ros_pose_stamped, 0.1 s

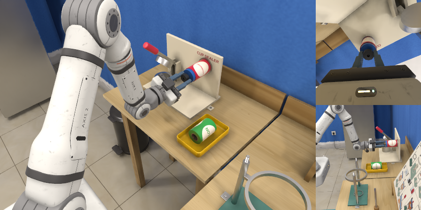R 649 199 150, 100 0 0, 0 90 43, 31. Base. Camera 101 -325 697, 46 59 -67, 75 -66 -6
pose: {position: {x: 0.6488, y: 0.1990, z: 0.1499}, orientation: {x: 0.156, y: 0.689, z: 0.154, w: 0.691}}
gripper: {position: 0.0307}
base: {forward: 0.0000, left: 0.0000, turn_left: 0.000}

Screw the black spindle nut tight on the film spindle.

pose: {position: {x: 0.6490, y: 0.1990, z: 0.1497}, orientation: {x: 0.321, y: 0.630, z: 0.325, w: 0.628}}
gripper: {position: 0.0015}
